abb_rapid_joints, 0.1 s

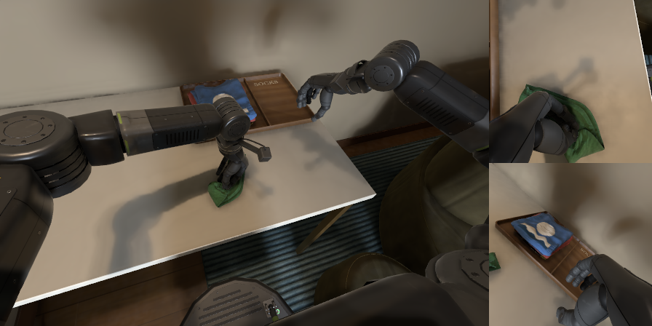R joints 51 73 -38 110 73 -60 21, 503 -318 954, 8 9 -99, 97 21 10, 43, tips 15 18 124, 21 76 125, 4 76 125, -13 76 122, -28 79 109. L joints 91 -3 -103 75 88 -78 19, 412 -53 809, -30 51 -81, -42 69 59, 0, tips 15 -44 122, 21 -52 125, 4 -54 125, -13 -50 122, -28 -51 109. Torso joints 242. Base. Head -17 49. Camera 109 14 1326, 56 -22 -80, -30 -95 5
T_ROB_R: MoveAbsJ [50.9,73.4,-37.5,109.8,73.1,-60.5,21.1], vmax, fine, tool0;
T_ROB_R: g_MoveTo 43.3;
T_ROB_R: Set_thumb [15.1,17.7,124.2];
T_ROB_R: Set_index [21.4,75.9,125.2];
T_ROB_R: Set_middle [4.1,76.1,125.2];
T_ROB_R: Set_ring [-13.0,76.4,121.6];
T_ROB_R: Set_little [-27.6,78.6,109.1];
T_ROB_L: MoveAbsJ [90.8,-3.4,-102.6,74.5,88.2,-77.6,19.4], vmax, fine, tool0;
T_ROB_L: g_MoveTo 0.0;
T_ROB_L: Set_thumb [15.2,-43.9,122.1];
T_ROB_L: Set_index [21.3,-52.4,124.9];
T_ROB_L: Set_middle [4.3,-53.8,124.9];
T_ROB_L: Set_ring [-13.0,-49.5,121.7];
T_ROB_L: Set_little [-27.9,-51.3,109.4];
Set_torso [242.4];
Set_base [0.0,0.0,0.0];
Set_head [-17.3,48.7];

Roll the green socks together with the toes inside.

T_ROB_R: MoveAbsJ [50.8,73.5,-37.5,109.8,73.1,-60.3,21.2], vmax, fine, tool0;
T_ROB_R: g_MoveTo 43.1;
T_ROB_R: Set_thumb [15.2,17.7,124.2];
T_ROB_R: Set_index [21.3,75.4,125.2];
T_ROB_R: Set_middle [4.1,75.7,125.2];
T_ROB_R: Set_ring [-12.9,75.9,121.6];
T_ROB_R: Set_little [-27.6,78.1,109.1];
T_ROB_L: MoveAbsJ [91.1,-3.4,-102.4,74.8,88.4,-77.9,19.6], vmax, fine, tool0;
T_ROB_L: Set_thumb [16.2,-49.9,120.1];
T_ROB_L: Set_index [20.3,-47.4,122.9];
T_ROB_L: Set_middle [4.3,-51.8,123.9];
T_ROB_L: Set_ring [-13.0,-51.5,121.7];
T_ROB_L: Set_little [-27.9,-53.3,109.4];
Set_base [0.2,0.0,0.0];
